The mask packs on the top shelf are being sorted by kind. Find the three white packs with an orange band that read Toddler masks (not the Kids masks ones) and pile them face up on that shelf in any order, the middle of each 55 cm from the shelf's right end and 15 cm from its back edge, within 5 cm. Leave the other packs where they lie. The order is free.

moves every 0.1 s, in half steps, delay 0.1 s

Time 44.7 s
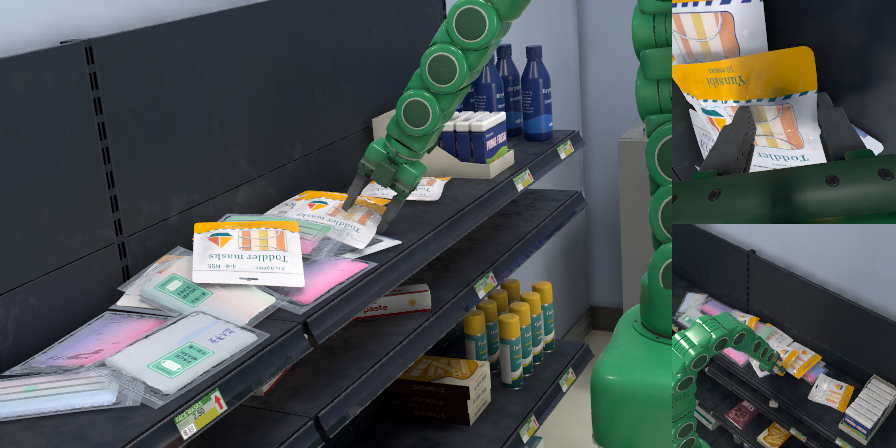C516 R499627677449583523576556467058e570517645

R502500501500500500497
R507504498
R510508495500500500497
R513510494
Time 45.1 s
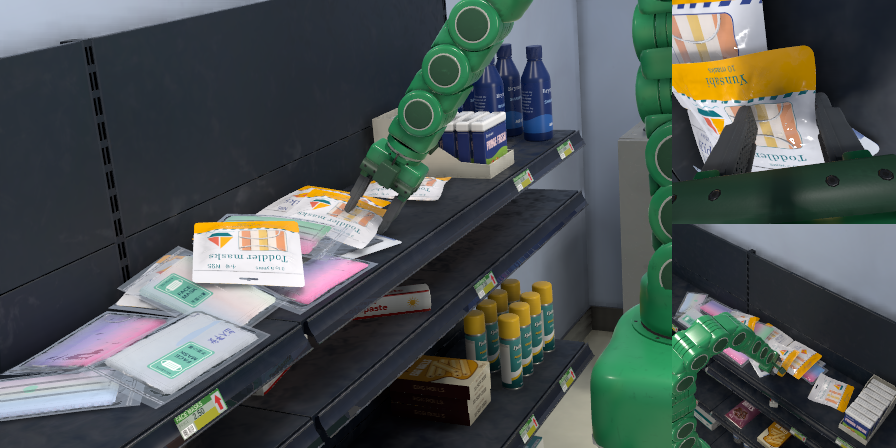C516 R500628677449583523576556467052e571517645

R515510492500500500497
R515510492
R515510494500500500497
R510510495498500499500
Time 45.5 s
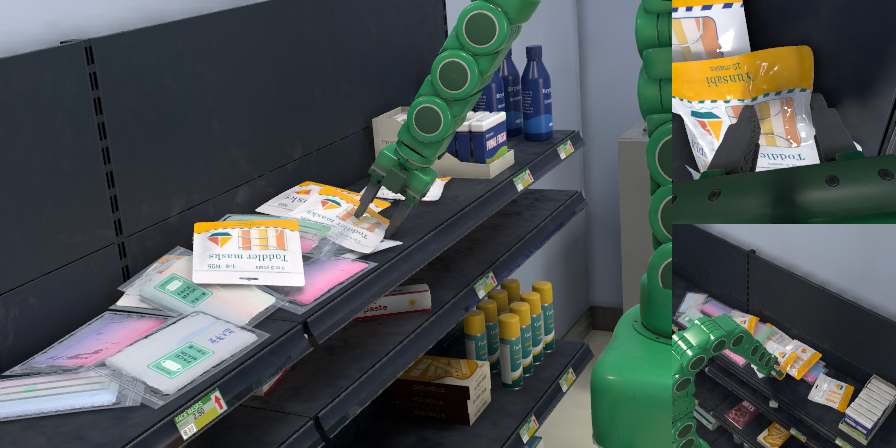C516 R503630676449583523576556467046e572518644

R506508496498500499497
hold
R500504500498500499497
hold
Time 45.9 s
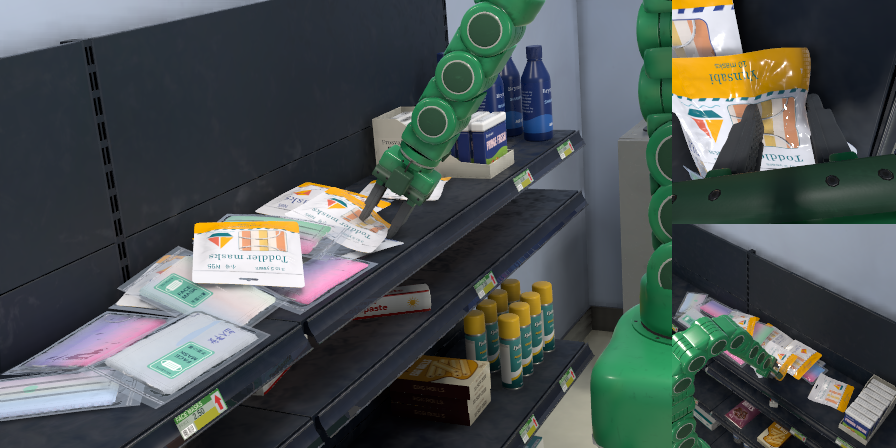C516 R504631675448583523575556467040e573518644

R500502500501500498497
hold
R500502500500502500497
hold
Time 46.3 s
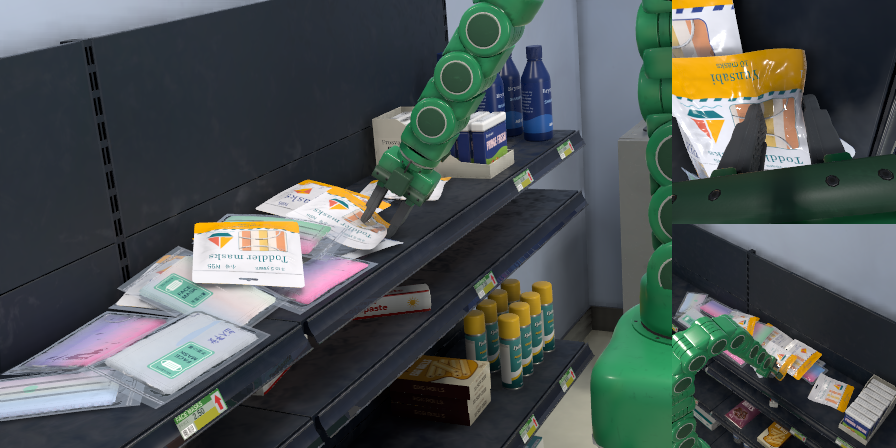C516 R504631675449583523576556466035e573518644

R500500500500500500497
hold
R500500500500500500497
hold
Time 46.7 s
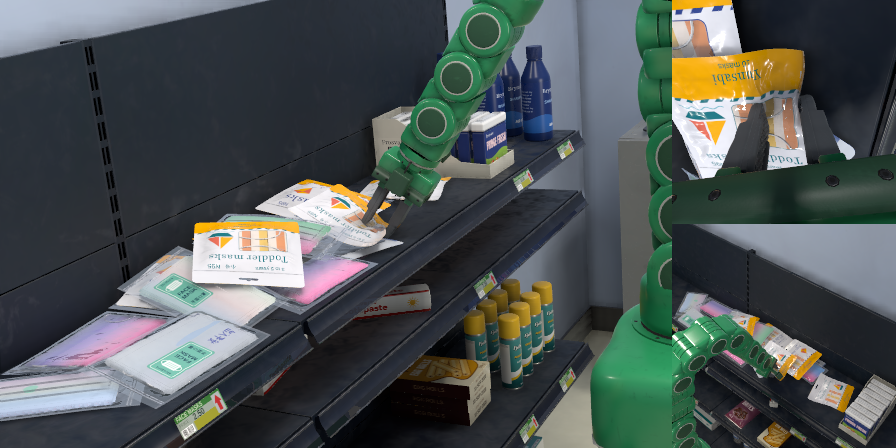C516 R504631675449583523575556466030e573518644

R500500500500500500497
hold
R500500500500500500497
hold
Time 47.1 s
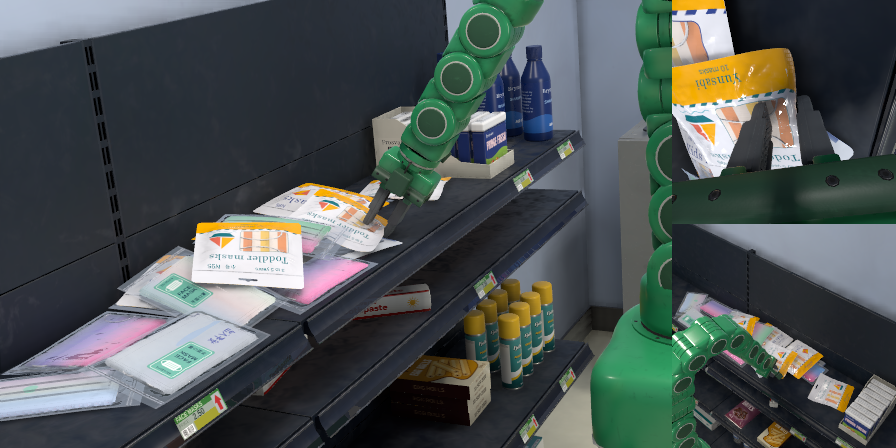C516 R504631675449583523575556466024e573519644

R500500500500500500497
hold
R500500500500500500497
hold
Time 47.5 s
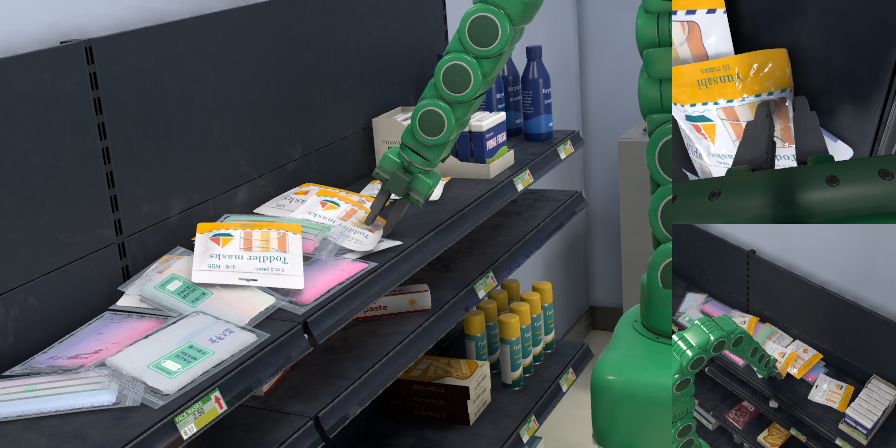C516 R504631675449583523575556466019e573519644

R500500500500500500497
hold
R500500500500500500497
hold
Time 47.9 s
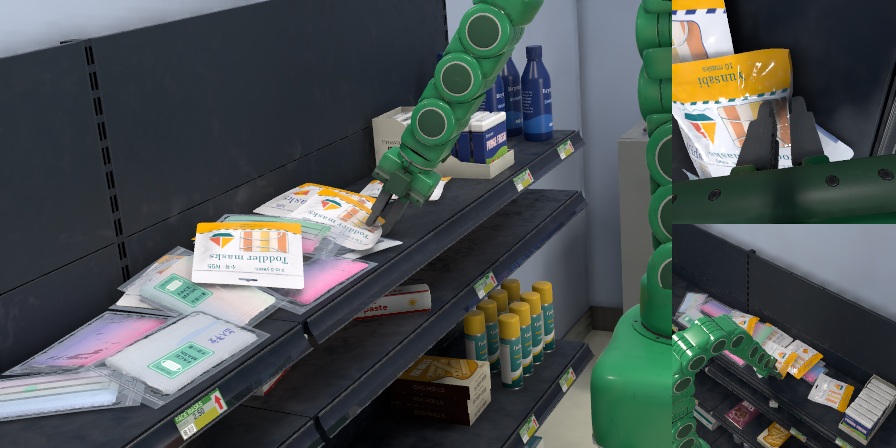C516 R504631675449583523575556466014e573519644

R500500500500500500497
hold
R500498500500500500497
hold
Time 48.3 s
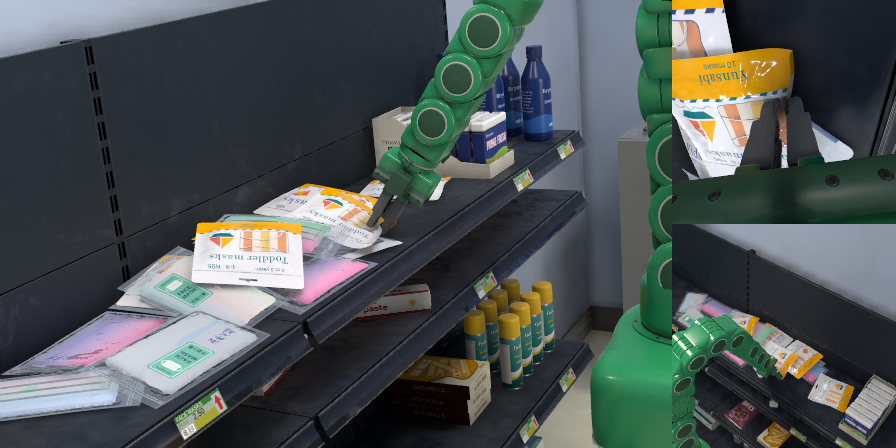C516 R504631675449583523575556466009e573519644

R500500500500500500497
hold
hold
hold
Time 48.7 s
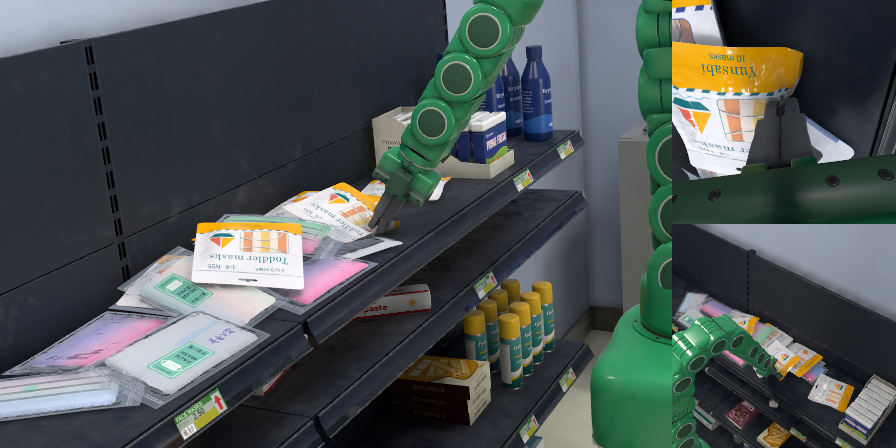C516 R504631675449583523575556466005e573519644

hold
hold
hold
hold
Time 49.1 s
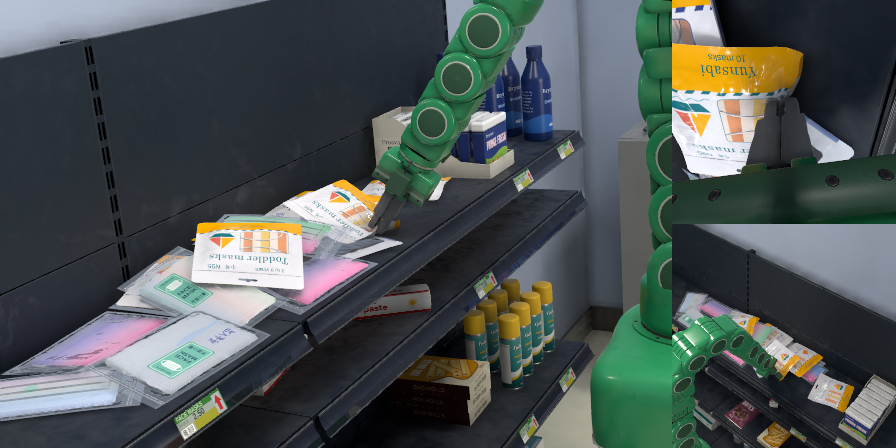C516 R504631675449583523575556466006e573519644

hold
hold
R500500500500500500497
hold
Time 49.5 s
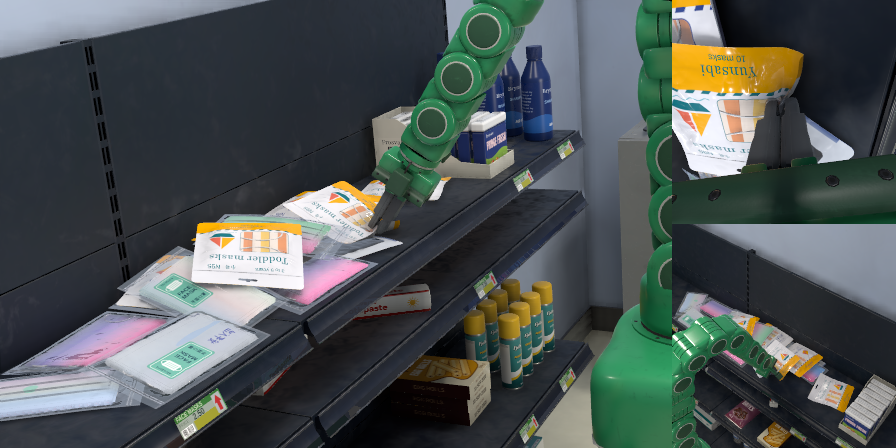C516 R504631675449583523575556466005e573519644

hold
hold
hold
R500500500500500500507
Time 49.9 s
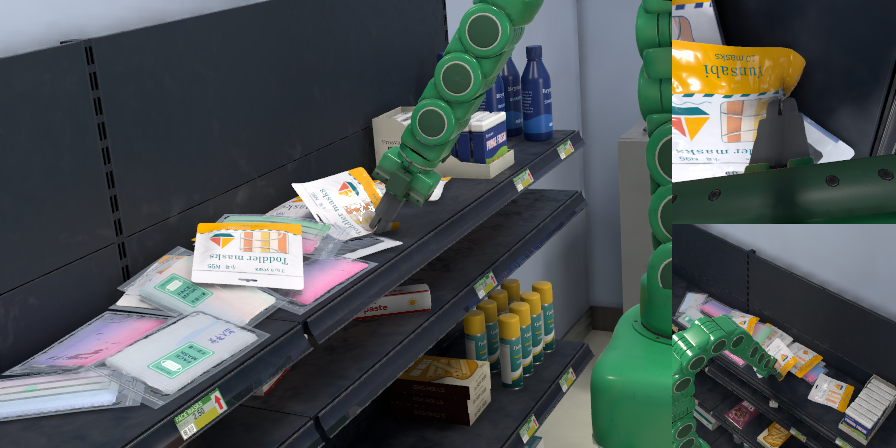C516 R504631675449583523575556466002e573519644

hold
hold
hold
hold
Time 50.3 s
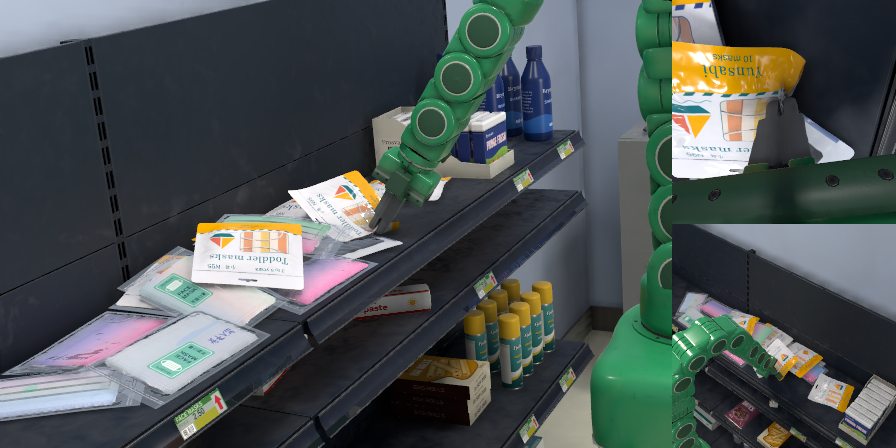C516 R504631675449583523575556466003e573519644

hold
hold
hold
hold
